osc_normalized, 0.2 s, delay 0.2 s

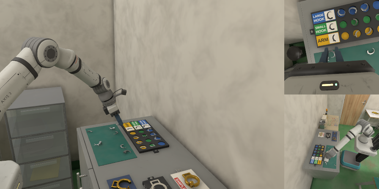R 567 497 53, 40 5 -91, 7 -100 -2, 22. Base. Camera 449 -590 599, 20 92 -34, 98 -20 2

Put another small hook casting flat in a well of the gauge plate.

[0.230, -0.091, -0.014, -0.006, 0.006, 0.093, 0.63, 0.000, 0.000, 0.000]
